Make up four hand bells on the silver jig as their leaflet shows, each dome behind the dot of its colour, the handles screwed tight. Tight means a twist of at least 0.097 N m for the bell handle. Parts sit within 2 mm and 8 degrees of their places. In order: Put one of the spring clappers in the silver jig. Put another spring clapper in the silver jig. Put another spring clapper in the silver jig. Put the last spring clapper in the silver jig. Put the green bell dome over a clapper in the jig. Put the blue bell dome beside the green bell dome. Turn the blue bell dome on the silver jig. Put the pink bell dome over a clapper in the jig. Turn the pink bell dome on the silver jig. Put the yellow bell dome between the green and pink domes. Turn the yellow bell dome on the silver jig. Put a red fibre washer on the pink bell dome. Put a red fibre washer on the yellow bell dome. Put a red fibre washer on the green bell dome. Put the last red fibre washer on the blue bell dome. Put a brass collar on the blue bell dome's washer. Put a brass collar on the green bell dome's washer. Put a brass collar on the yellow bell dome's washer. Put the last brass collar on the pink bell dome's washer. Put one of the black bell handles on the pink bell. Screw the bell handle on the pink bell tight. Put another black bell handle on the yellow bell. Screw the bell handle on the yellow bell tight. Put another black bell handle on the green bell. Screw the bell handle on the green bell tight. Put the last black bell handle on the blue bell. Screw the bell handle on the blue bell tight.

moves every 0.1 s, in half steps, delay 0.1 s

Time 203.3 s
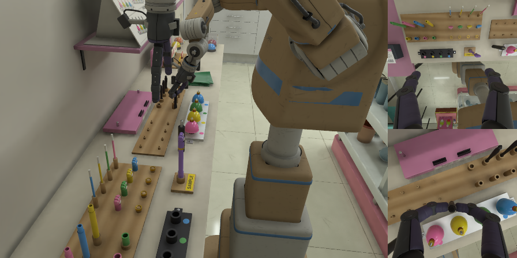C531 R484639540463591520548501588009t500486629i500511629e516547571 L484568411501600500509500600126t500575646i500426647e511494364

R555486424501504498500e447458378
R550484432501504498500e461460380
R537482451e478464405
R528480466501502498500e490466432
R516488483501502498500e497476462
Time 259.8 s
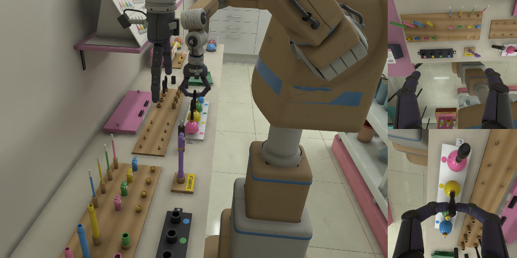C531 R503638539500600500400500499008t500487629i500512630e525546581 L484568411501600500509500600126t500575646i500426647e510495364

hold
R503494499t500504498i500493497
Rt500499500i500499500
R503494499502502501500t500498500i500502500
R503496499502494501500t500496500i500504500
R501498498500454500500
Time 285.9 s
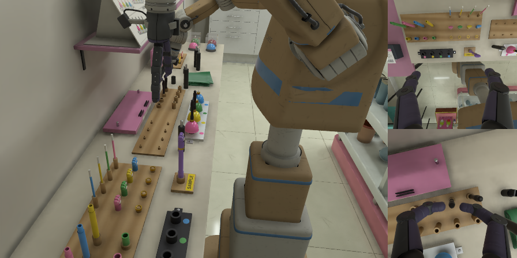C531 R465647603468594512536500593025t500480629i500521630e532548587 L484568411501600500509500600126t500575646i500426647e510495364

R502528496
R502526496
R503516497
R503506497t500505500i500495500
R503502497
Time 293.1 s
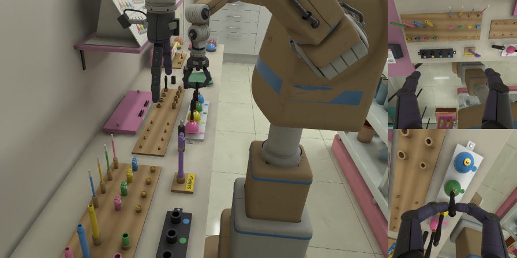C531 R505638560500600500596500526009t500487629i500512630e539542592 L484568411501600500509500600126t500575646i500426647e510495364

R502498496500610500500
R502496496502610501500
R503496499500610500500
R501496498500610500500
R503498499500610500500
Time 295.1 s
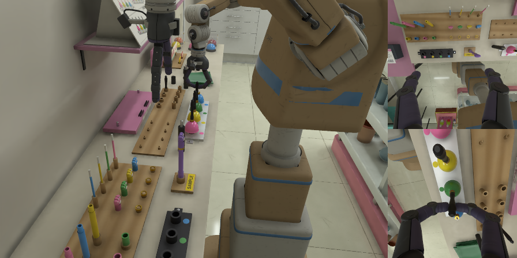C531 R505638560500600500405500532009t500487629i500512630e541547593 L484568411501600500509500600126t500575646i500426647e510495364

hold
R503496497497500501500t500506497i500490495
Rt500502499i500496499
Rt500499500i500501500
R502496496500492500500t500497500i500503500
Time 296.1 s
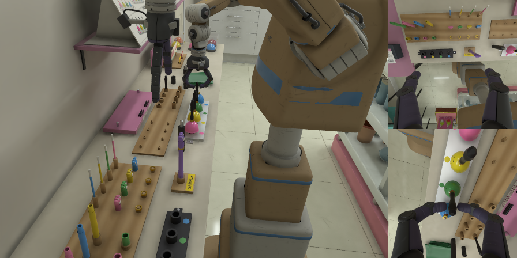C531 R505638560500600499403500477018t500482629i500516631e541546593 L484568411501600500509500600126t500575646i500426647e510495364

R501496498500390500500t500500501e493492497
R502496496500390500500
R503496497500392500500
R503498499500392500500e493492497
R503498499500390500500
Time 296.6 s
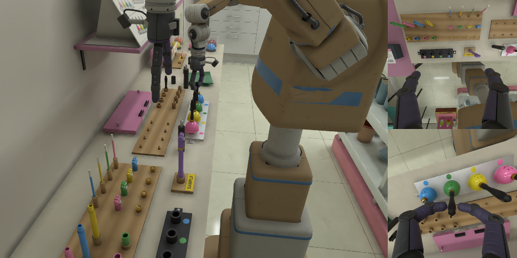C531 R505638559500600499460500408018t500482630i500517631e540545593 L484568411501600500509500600126t500575646i500426647e510495364

R503496499502392501500
R501496498502390501500
R502496496500390500500e490492493
R503496497500392500500
R501498498500392500500
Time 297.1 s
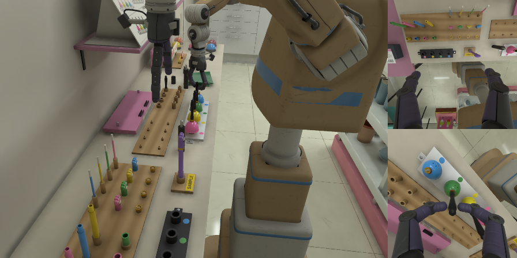C531 R505638560501600500567499426018t500482630i500517631e539543592 L484568411501600500509500600126t500575646i500426647e510495364

R503498499500390500500
R503496499502392501500
R503496499501392503500e493490497
R503496497500392500500
R503496497500390500500
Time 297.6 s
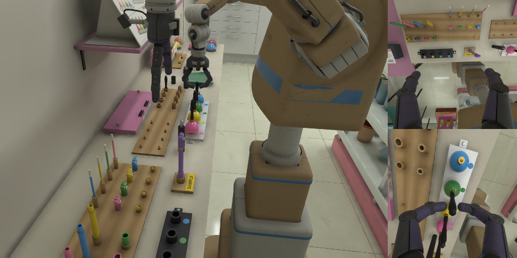C531 R505638560500600501599500510018t500482630i500517631e538541592 L484568411501600500509500600126t500575646i500426647e510495364

R501498498500390500500
R501498498500392500500
R503496499500392500500e495490496
R503496499500392500500
R503496499500390500500
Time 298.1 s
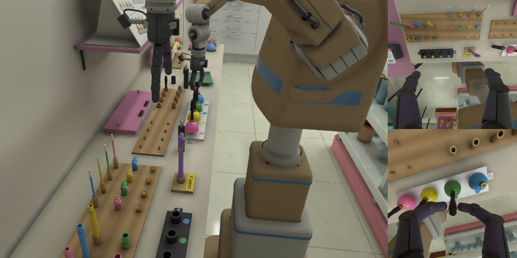C531 R505638560500600500532500595018t500482630i500517631e538539591 L484568411501600500509500600126t500575646i500426647e510495364

R501498498500398500500t500505500i500495500
R501498498500438500500
R503498499500478500500t500505500i500495500
Rt500499500i500499500
R503498499500508500500t500502498i500494497
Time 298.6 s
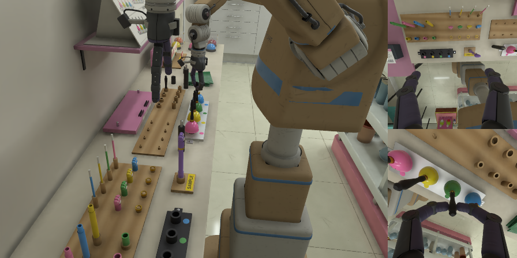C531 R505638560500600500463500593012t500486630i500514631e537539591 L484568411501600500509500600126t500575646i500426647e510495364

R503498499500548500500t500505496i500489494e498498499
R503498499500590500500t500508495i500487492
R503498499500606500500
R503498497500610500500t500509495i500487493
R502496496500608500500
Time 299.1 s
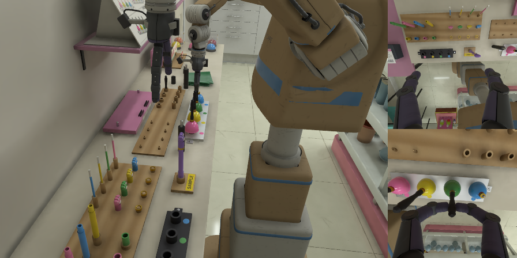C531 R505638560500600500518500598009t500487629i500512630e538539592 L483568411501600500509500600126t500575646i500426647e510495364

R501496498502610501500e495502498
R503496499502610501500
R502496496500610500500
R502498496500610500500
R503496499500608500500e496502498
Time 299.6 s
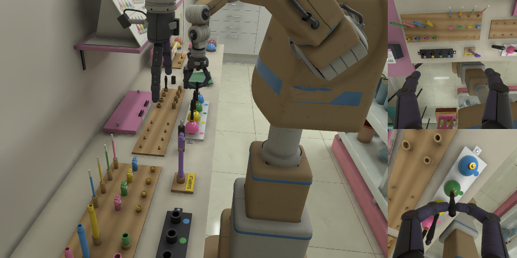C531 R505638560500600500594500533008t500487629i500512630e538541592 L484568411501600500509500600126t500575646i500426647e510495364

R503496497500608500500
R502496496500612500500
R501498498500608500500
R501498498500610500500
R503496497500608500500
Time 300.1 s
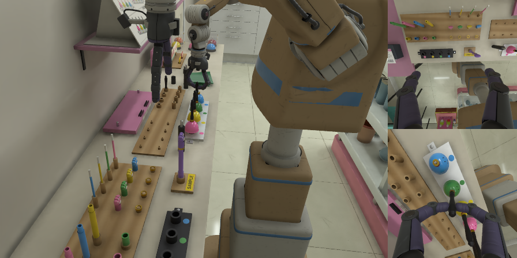C531 R505638560500600500576500435008t500487629i500512630e539543592 L484568411501600500509500600126t500575646i500426647e510495364

R501496498500610500500e498500499
R503496499500610500500
R501496498500610500500
R501496498500610500500
R503496499500610500500
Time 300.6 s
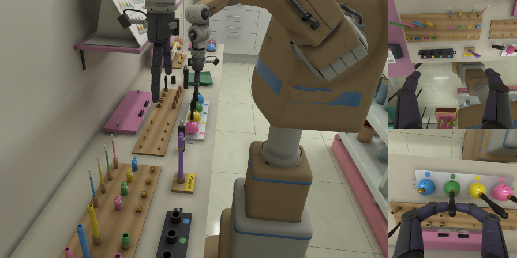C531 R505638559500600500483500401008t500487629i500512630e539545592 L484568411501600500509500600126t500575646i500426647e510495364

R503498499500608500500e500502500
R501496498500610500500
R501496498500612500500
R503496499500612500500
R503496499500608500500
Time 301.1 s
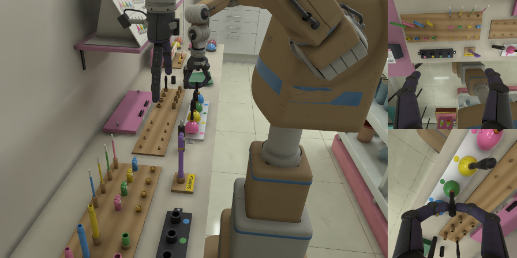C531 R505638560500600500406500467008t500487629i500512630e540546593 L484568411501600500509500600126t500575646i500426647e510495364

R503498499500600500500e498500499
R503496499500560500500
R502496496500522500500
hold
hold
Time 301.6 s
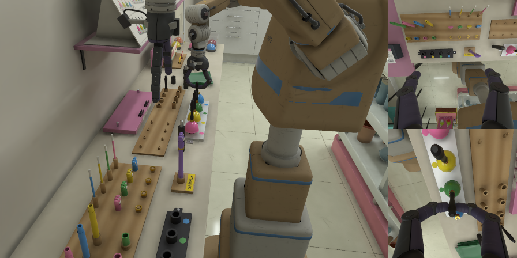C531 R505638560500600499406500535008t500487629i500512630e540547593 L484568411501600500509500600126t500575646i500426647e510495364

R503496499t500506497i500490495
R503494499502498501500t500502499i500496498
Rt500499500i500501500
R502496496500492500500t500497500i500503500
R503496497500454500500t500496500i500504500
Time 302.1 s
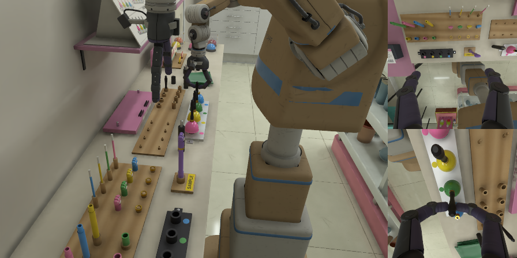C531 R505638560500600500406500533011t500486630i500513631e540547593 L484568411501600500509500600126t500575646i500426647e510495364

R503496499500412500500
R503496499500392500500
R501498498500390500500
R501498498500390500500i500501500e493490497
R502496496500390500500
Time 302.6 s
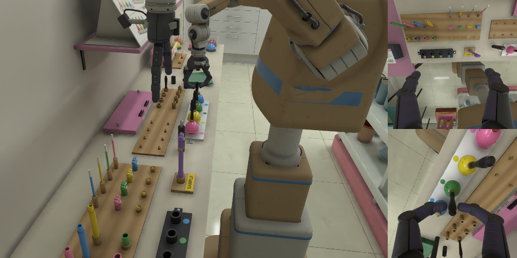C531 R505638560500600500413500450018t500482630i500517631e540546593 L484568411501600500509500600126t500575646i500426647e510495364

R503496497500390500500
R503498499500392500500
R503498499500392500500
R503496499500388500500e495492498
R501496498500388500500
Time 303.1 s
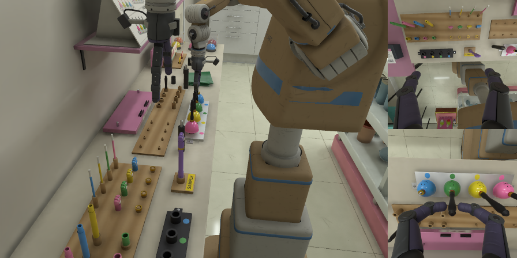C531 R505638560500600499489499401019t500482630i500517631e540545593 L484568411501600500509500600126t500575646i500426647e510495364

R501496498502388501500
R503498497501390503500
R503498497500390500500e495488498
R503496499500390500500
R501496498500390500500
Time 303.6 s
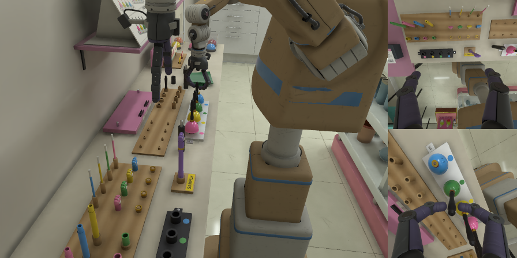C531 R505638560500600500587499450019t500482630i500517631e539543592 L484568411501600500509500600126t500575646i500426647e510495364

R502496496500392500500
R501496498500392500500
R503498499500390500500e495490496
R503498499500392500500
R503496499501392503500
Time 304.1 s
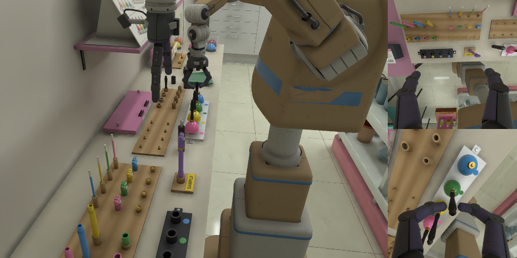C531 R505638560501600500587499550019t500482630i500517631e538541592 L484568411501600500509500600126t500575646i500426647e510495364

R503496497499390502500
R503496497500392500500
R501498498500388500500e491492492
R501498498500392500500
R501496498500400500500t500505500i500495500
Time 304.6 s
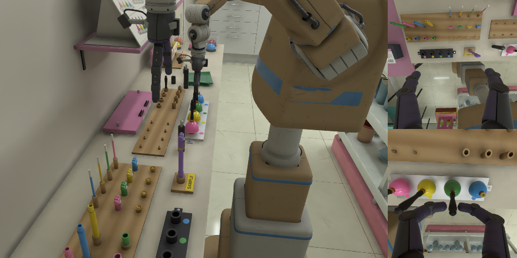C531 R505638560500600500500500600019t500482630i500517631e537539591 L484568411501600500509500600126t500575646i500426647e510495364

R503496499500436500500
Rt500505500i500495500
R503498499t500499500i500499500
R503500499500508500500t500501498i500495497
R503500499500546500500t500505496i500490494
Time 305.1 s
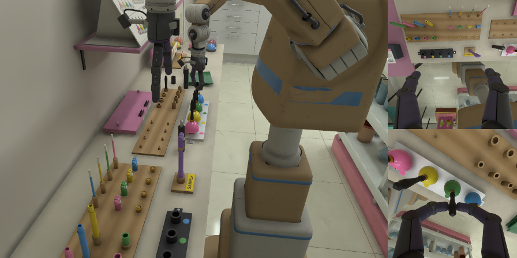C531 R505638560500600500463500593012t500485630i500514631e537539591 L484568411501600500509500600126t500575646i500426647e510495364

R503498499502588501500t500508495i500487492e498502499
R503498499502608501500t500507496
R502498496500610500500t500508497i500488494
R502496496500610500500t500508497
R503496499500612500500e500504500 Le498504504
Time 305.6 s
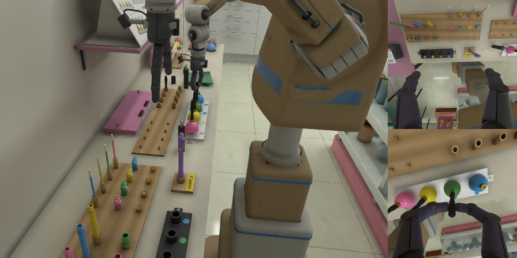C531 R505638560501600500547500588009t500487629i500512629e537540591 L484568411501600500509500600126t500575646i500426647e510495364

R503496499500610500500
R503496497502608501500
R503498497502610501500
R501498498500610500500
R501498498500610500500e498502499
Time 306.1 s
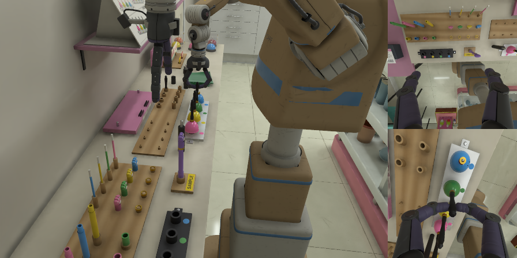C531 R505638560500600500600500504008t500487629i500512630e538542592 L484568411501600500509500600126t500575646i500426647e510495364

R503498499500610500500
R502496496500610500500
R502496496500610500500
R503498499500608500500
R503498499500610500500e498502499
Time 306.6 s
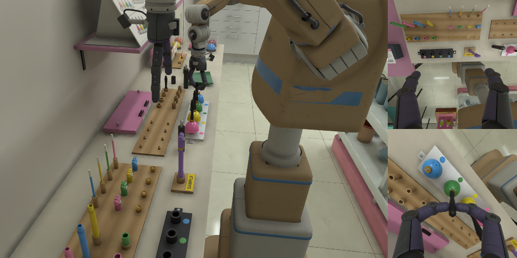C531 R505638560500600500553500415009t500487629i500512630e539544592 L484568411501600500509500600126t500575646i500426647e510495364

R501496498500610500500
R501496498500610500500
R501496498500610500500
R503498499500610500500
R503498499500612500500e498500499
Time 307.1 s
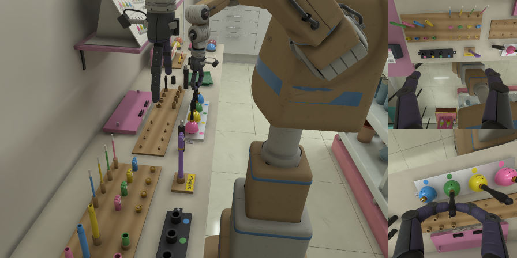C531 R505638560500600500453500411009t500487629i500512630e540545593 L484568411501600500509500600126t500575646i500426647e510495364

R501496498500608500500
R501496498500610500500
R503496499500612500500
R503496499500608500500
R501498498500602500500
